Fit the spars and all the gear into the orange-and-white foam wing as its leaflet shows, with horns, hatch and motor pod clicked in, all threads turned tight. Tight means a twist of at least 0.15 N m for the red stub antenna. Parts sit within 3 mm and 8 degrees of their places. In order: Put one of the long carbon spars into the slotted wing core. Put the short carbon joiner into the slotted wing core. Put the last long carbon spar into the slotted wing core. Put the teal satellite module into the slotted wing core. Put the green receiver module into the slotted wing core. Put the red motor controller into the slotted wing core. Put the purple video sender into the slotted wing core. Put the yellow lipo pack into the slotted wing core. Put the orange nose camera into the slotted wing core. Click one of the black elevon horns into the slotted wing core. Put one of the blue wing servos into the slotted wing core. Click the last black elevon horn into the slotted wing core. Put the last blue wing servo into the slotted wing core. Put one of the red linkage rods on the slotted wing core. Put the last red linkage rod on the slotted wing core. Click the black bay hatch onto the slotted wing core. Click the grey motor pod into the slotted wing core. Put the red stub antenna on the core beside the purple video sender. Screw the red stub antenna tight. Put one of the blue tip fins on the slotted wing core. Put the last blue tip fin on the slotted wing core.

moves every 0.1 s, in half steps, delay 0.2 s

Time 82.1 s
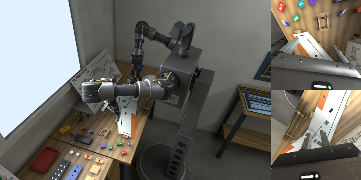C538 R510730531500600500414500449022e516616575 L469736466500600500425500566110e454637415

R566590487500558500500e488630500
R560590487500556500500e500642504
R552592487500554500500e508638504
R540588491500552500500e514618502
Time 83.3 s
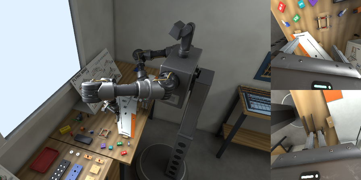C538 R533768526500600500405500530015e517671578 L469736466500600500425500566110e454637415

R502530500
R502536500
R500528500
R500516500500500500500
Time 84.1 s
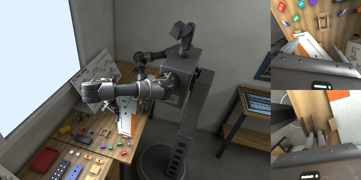C538 R533775526500600500405500530015e518677578 L469736466500600500425500566110e454637415

hold
hold
hold
hold
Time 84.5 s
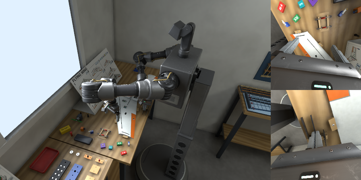C538 R533775526500600500405500530002e518677578 L469736466500600500425500566110e454637415

R500464500
R498432508500502500500
R481426536500508500500
R464442569500514498500
R450462593500516498500
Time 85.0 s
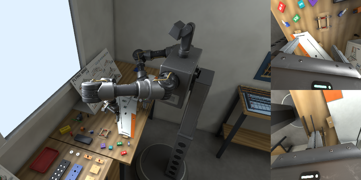C538 R532767527500600500405500531002e517672579 L469736466500600500425500566110e454637415

R444478605500516500500
R444490609500518500500
R444496607500518500500e544466589
R444498605500518500500
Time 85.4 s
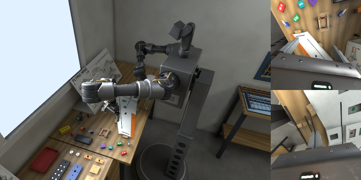C538 R524760542500600500408500540002e521661596 L469736466500600500425500566110e454637415

R444498605502516502500
R444500607502516502500
R446500607500516500500
R444502607500518500500
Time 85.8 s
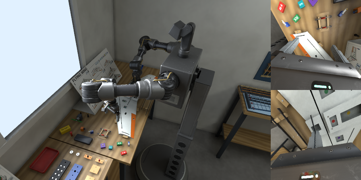C538 R513759564500600500414500551002e530656612 L469736466500600500425500566110e454637415

R444504605500518500500
R446508601500518502500
R450514591500516502500
R462522573502512500500
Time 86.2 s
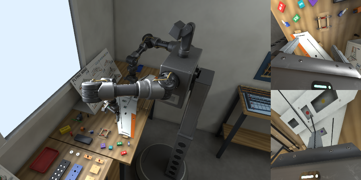C538 R501760587500600499421501561002e537654620 L469736466500600500425500566110e454637415

R473526551502508500500
R485520528
hold
R500500500500502500500
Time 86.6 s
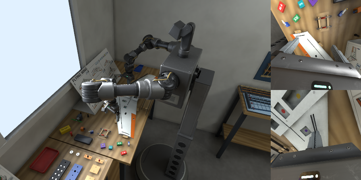C538 R494764601500600500426500567002e538656621 L469736466500600500425500566110e454637415

hold
hold
R502504500
R502510500
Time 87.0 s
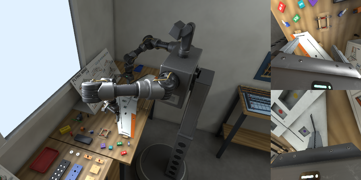C538 R494765601500600500427500568002e538657621 L469736466500600500425500566110e454637415

R502512500
R502512500
R502510498
R502508498
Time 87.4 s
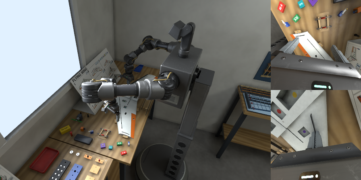C538 R494767602500600500427500568002e538658620 L469736466500600500425500566110e454637415

R500506500
R500506500
R500506500
R502506500500500502500
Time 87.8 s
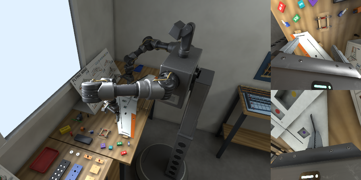C538 R494768601500600500427500568002e538659620 L469736466500600500425500566110e454637415

hold
R502504500
R500504500498500502500
hold
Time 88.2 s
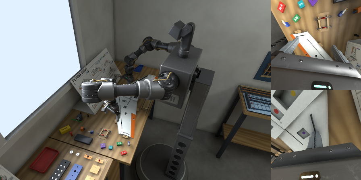C538 R495769601499600500427500568002e539660620 L469736466500600500425500566110e454637415

R500502500498500502500
hold
R500500500
hold
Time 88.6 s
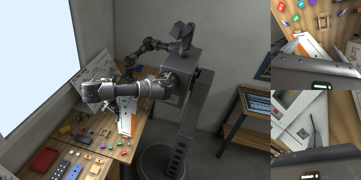C538 R495770601498600498427500568002e539661621 L469736466500600500425500566110e454637415

hold
R500500500500500500510
hold
hold
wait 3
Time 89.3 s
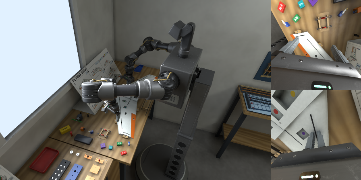C538 R495770601498600498427500568012e539661621 L469736466500600500425500566110e454637415

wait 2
R514482478500494500500
R531466455500488500503
R548464429500484500500
R560478411502482498500e490482494
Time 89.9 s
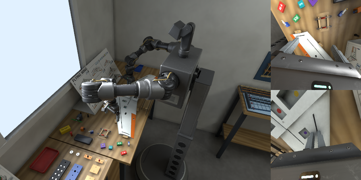C538 R496768599498600498425500566012e540660621 L469737466500600500425500566110e454637415

R564488403502480498500
R564494399500478498500
R566500399500478498500
R566502397500480498500
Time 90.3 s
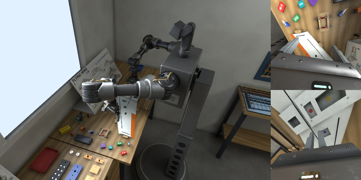C538 R507764581499600499417499556015e538656621 L469736466500600500425500566110e454637415

R566502399502480498500
R566504401502478498500
R562508405500480500500e456528425
R556514413500482500500
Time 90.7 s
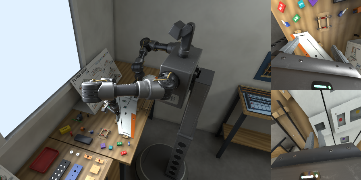C538 R518764564499600499411500545015e532660613 L469736466500600499425500566110e454637415

R546522429500484498500
R533526451500488498500
R519520474500494500500
R506510492
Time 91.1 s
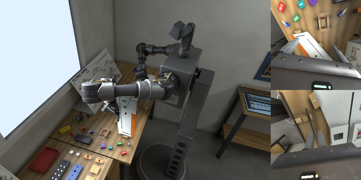C538 R530767545500600500405500532015e524666599 L469736466500600500425500566110e454637415

R500502500500498500500
hold
hold
R500512500
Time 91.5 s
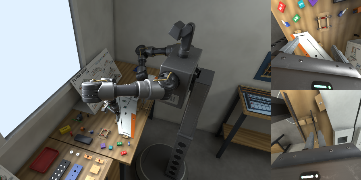C538 R532769543500600500405500530015e523670596 L469736466500600500425500566110e454637415

R500522502
R500526502
R500522502
R500514500
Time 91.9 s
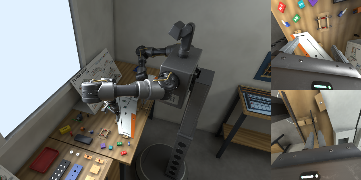C538 R531772543500600500405500530015e524671596 L469736466500600500425500566110e454637415

R500506500
hold
R502500500500500500485
hold
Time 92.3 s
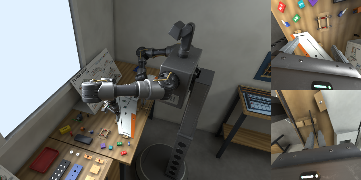C538 R531775543500600500405500530015e525674596 L469736466500600500425500566110e454637415

hold
hold
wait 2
R500470500
R494444502
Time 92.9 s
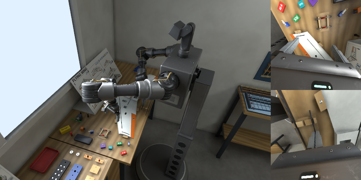C538 R531775543500600500405500530002e525674596 L469736466500600500425500566110e454637415

R464440509
R432458520502500498500
R407478528
R399492530502500500500
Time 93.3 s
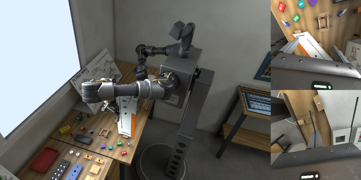C538 R530768544500600500405500530002e523667597 L469736466500600500425500566110e454637415

R405502528502500500500e492480492
R413508526
R434514520502500502500
R454520513
